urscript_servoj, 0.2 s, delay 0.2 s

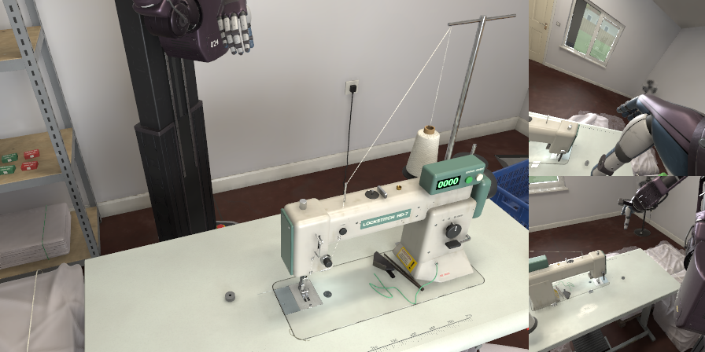R joints 0 144 18 139 -92 79 -43, 377 -288 560, 30 -12 -95, 34 -91 23, 81, tips 13 -10 103, 18 89 104, 3 90 105, -11 90 102, -24 88 86. Torso joints 807. Camera 838 -1116 876, -38 73 -57, 89 45 -2
servoj([-0.0009, 2.5196, 0.3220, 2.4300, -1.6011, 1.3789, -0.7576])
rq_move(0)
set_thumb([0.013, -0.010, 0.103])
set_index([0.018, 0.089, 0.104])
set_middle([0.003, 0.090, 0.105])
set_ring([-0.011, 0.090, 0.102])
set_little([-0.024, 0.088, 0.086])
set_torso([0.807])

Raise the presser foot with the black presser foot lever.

servoj([-0.0082, 2.5189, 0.3222, 2.4395, -1.6088, 1.3788, -0.7426])
set_torso([0.764])
